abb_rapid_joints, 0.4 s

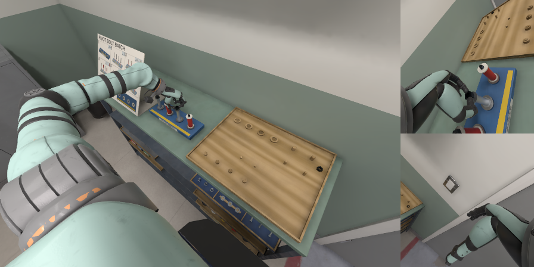R joints 105 99 -51 105 140 -118 75, 406 -351 508, 0 0 -100, 100 0 0, 81, tips 13 -10 103, 18 89 104, 3 90 105. L joints 4 84 -10 89 122 -57 -27, 429 500 94, -1 1 -100, -84 54 1, 6, tips 15 -26 90, 15 -51 91, 6 -36 55. Torso joints 276. Base. Head 40 47. Camera 99 52 578, 45 44 -78, 64 -76 -6
T_ROB_R: MoveAbsJ [104.5,98.8,-51.2,104.8,140.2,-118.0,75.1], vmax, fine, tool0;
T_ROB_R: g_MoveTo 80.6;
T_ROB_R: Set_thumb [12.6,-10.4,103.3];
T_ROB_R: Set_index [17.8,89.0,104.3];
T_ROB_R: Set_middle [3.4,89.6,105.3];
T_ROB_L: MoveAbsJ [4.3,83.5,-10.1,88.9,122.4,-56.9,-27.1], vmax, fine, tool0;
T_ROB_L: g_MoveTo 5.6;
T_ROB_L: Set_thumb [14.7,-25.5,90.0];
T_ROB_L: Set_index [15.0,-51.0,91.2];
T_ROB_L: Set_middle [5.6,-36.4,54.8];
Set_torso [275.6];
Set_base [0.0,0.0,0.0];
Set_head [40.2,46.9];

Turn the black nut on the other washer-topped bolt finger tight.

T_ROB_R: MoveAbsJ [104.4,98.8,-51.2,104.9,140.2,-118.0,75.0], vmax, fine, tool0;
T_ROB_L: MoveAbsJ [30.0,71.4,-19.5,62.5,146.8,-111.1,-60.4], vmax, fine, tool0;
T_ROB_L: g_MoveTo 0.0;
T_ROB_L: Set_thumb [14.7,-31.9,87.1];
T_ROB_L: Set_index [16.0,-44.8,88.2];
T_ROB_L: Set_middle [5.7,-37.4,53.0];
Set_base [0.0,-0.2,0.0];
